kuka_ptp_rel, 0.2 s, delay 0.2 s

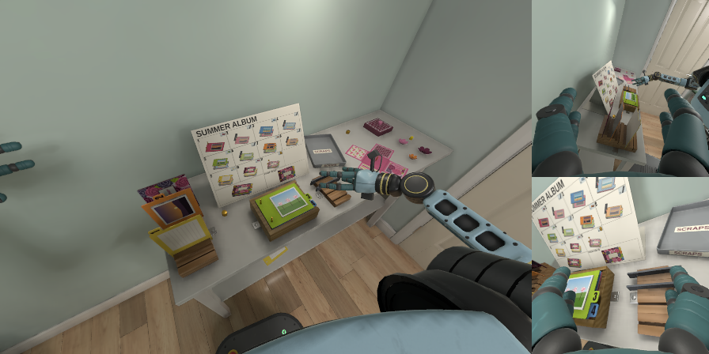R joints -48 51 36 117 106 -35 63, 441 -383 116, 78 43 -46, 24 -88 -42, 112, tips 19 -72 128, 19 72 128, -19 72 127, -19 -73 127. L joints 28 46 15 89 -58 96 -128, 473 302 364, 21 -97 -15, -93 -25 26, 112, tips 19 66 131, 19 -66 131, -19 -66 131, -19 66 131. Torso joints 693. Base. Head -20 49. Camera 125 -27 590, 62 -23 -75, -34 -94 0

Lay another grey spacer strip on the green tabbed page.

R: PTP_REL {A1 1.77, A2 -3.16, A3 -3.42, A4 -0.73, A5 -2.86, A6 5.00, A7 -6.04}
